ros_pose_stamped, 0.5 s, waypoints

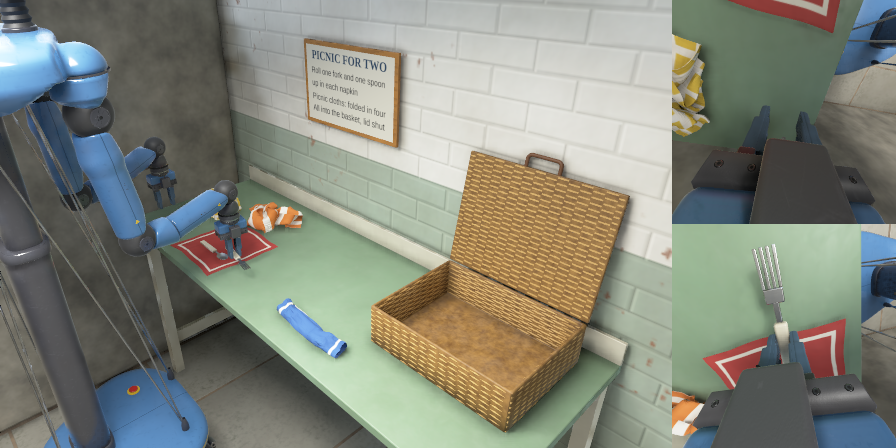R 439 -155 878, 0 0 -100, -99 15 0, 17. L 400 262 932, 0 0 -100, -100 0 0, 40. Base. Camera -270 -1525 1772, 57 67 -47, 75 -66 -3
right_pose: {position: {x: 0.4395, y: -0.1552, z: 0.8778}, orientation: {x: 0.652, y: -0.758, z: 0.002, w: 0.001}}
right_gripper: {position: 0.0171}
left_pose: {position: {x: 0.4005, y: 0.2615, z: 0.9324}, orientation: {x: -0.706, y: 0.708, z: -0.002, w: 0.001}}
left_gripper: {position: 0.0396}
base: {forward: 0.0000, left: 0.0000, turn_left: 0.000}

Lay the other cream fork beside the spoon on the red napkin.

right_pose: {position: {x: 0.4370, y: -0.0428, z: 0.8771}, orientation: {x: 0.702, y: -0.712, z: 0.001, w: 0.001}}
right_gripper: {position: 0.0142}
left_pose: {position: {x: 0.4005, y: 0.2616, z: 0.9324}, orientation: {x: -0.706, y: 0.708, z: -0.002, w: 0.001}}
base: {forward: 0.0000, left: 0.0001, turn_left: 0.000}
